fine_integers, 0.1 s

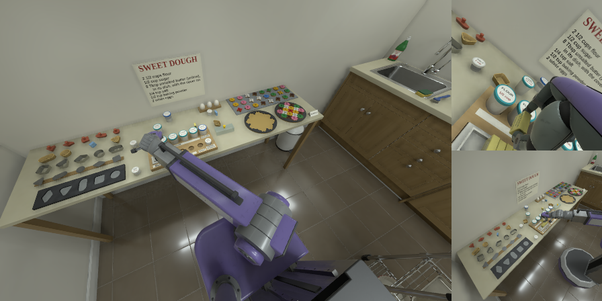R 699 246 125, 19 -2 -98, 98 -9 19, 11, tips 15 23 122, 15 65 123, 7 33 73, -8 29 66, -17 30 58. Base. Camera 22 139 811, 53 -27 -80, -45 -89 0
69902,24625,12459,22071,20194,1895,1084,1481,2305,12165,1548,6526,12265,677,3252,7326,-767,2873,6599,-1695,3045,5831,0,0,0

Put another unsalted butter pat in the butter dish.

67618,27849,10269,21772,20442,2072,0,1526,3112,11977,1628,5874,12190,672,3241,7298,-783,2881,6440,-1640,3051,5903,-1,-24,0
